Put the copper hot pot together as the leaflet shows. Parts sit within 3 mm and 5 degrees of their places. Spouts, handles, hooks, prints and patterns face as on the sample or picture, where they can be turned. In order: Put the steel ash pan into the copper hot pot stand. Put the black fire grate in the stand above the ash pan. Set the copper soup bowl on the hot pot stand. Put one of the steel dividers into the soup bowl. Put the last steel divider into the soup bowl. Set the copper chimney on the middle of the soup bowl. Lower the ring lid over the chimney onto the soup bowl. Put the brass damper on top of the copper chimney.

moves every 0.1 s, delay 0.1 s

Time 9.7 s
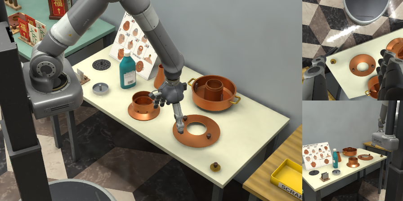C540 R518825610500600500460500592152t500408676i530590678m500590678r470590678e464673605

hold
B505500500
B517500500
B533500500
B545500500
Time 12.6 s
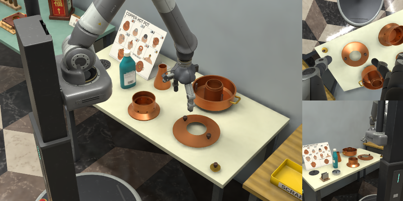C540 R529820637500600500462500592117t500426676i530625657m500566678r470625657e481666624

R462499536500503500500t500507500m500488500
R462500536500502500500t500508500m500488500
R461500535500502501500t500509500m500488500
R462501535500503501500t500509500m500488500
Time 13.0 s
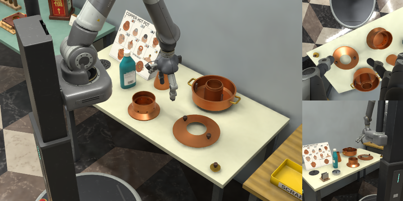C540 R512819653500600499465501594095t500434676i530625657m500552678r470625657e472663632

R462501536500503500500t500509500m500488500
R462502536500502500500t500510500m500488500
R462502536501502500500t500510500m500488500e480499521
R462502535501502501500t500509500m500488500
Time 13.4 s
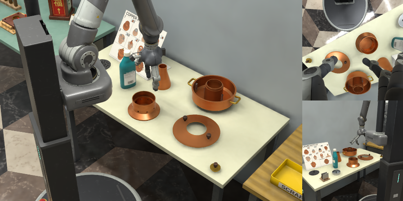C540 R495820669501600499469501595071t500444676i530625657m500538678r470625657e463661642

R462501535500502501500t500511500m500488500
R462502536500503500500t500511500m500494500
R462502536t500512500m500495500
R462502536501502500500t500512500m500496500
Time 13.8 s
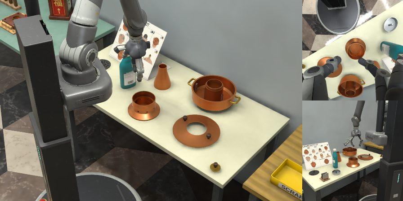C540 R478821685501600499473501596048t500455676i530625657m500527678r470625657e454662651

R462504535501503501500t500513499
R462505535500503501500t500513499
R462508535500502500500t500502499m500497499
R463510535500502500500t500506498i500497502m500489496r500497502
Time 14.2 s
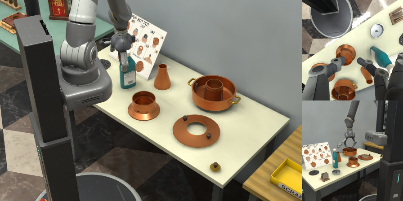C540 R461823701501600499477501597031t500469676i530625657m500523678r470625657e444664660

R464514534501502500500t500505500i500499500m500500501r500499500
R465518533501502501500t500504500i500501499m500502501r500501499e478518527
R466522532500503501500t500503501e478522529
R467526531500503500500m500503500e481525529
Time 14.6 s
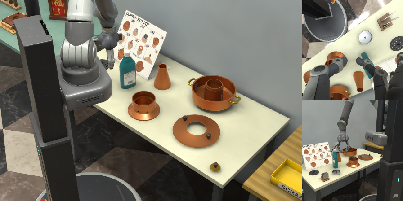C540 R445830716500600498481502598025t500473675i530624657m500521678r470624657e434671672

R471533527501502500500t500502500e484529530
R476538523501501500500
R481542518501501500500t500501500
R486545514501501500500
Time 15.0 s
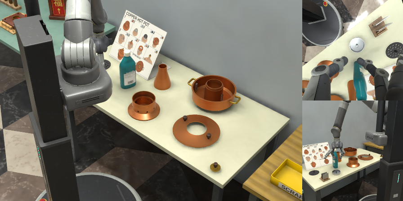C540 R432845727501600497484503599026t500474676i530625656m500523678r470625656e426684686

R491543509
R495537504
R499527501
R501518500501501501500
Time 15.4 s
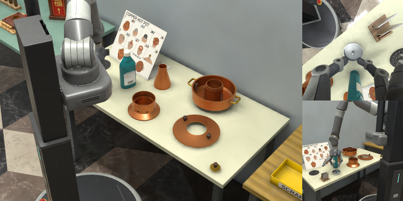C540 R429863731501600497485503599025t500475676i530625656m500523678r470625656e423700697

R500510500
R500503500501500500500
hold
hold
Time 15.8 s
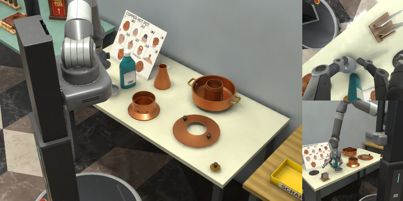C540 R429867731501600498486502599025t500475676i530625656m500523678r470625656e424705699

R503500499500495500500
R507500498500490500500
R512500497500483500500
R517500496500476500500
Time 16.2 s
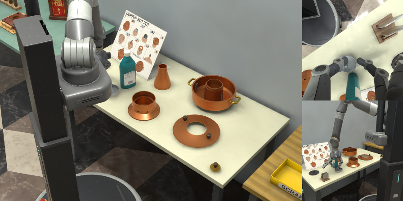C540 R431867730501600499475501597025t500475676i530625656m500523678r470625656e426704699

R520500496500471500500
R520500496500470500500
R519500496500472500500
R516500496500477500500
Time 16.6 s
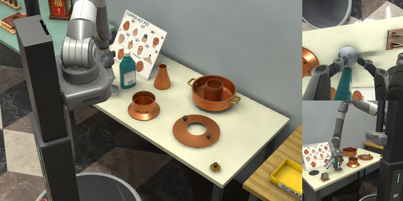C540 R439867728501600499436502577025t500475676i530625656m500523678r470625656e435704698

R511500497500484500500
R507500498500490500500
R503500499500495500500
hold
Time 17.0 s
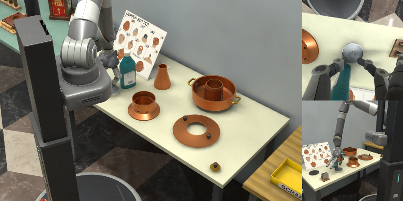C540 R444867727501600500420501560025t500475676i530625656m500523678r470625656e442704697

hold
R500505500
R500510500t500504500m500496500
R499515500
